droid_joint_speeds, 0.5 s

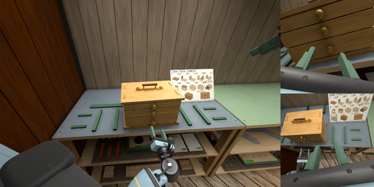R joints 117 12 -47 45 78 -89 -15, 662 -103 534, 46 52 -72, 75 -67 0, 34. L joints 24 -6 -28 87 -86 -67 52, 548 184 96, 79 62 -1, 54 -70 -47, 60. Torso joints 492. Base. Head 30 31. Camera 124 46 600, 74 44 -51, 51 -86 0

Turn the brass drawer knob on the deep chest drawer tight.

[0.00, 0.00, 0.00, 0.01, 0.00, 0.00, 0.00, 0.69, -0.01, 0.00, 0.00, 0.02, 0.00, 0.00, -0.01, 0.45, 0.000, 0.000, 0.000, 0.000, 0.00, 0.00]
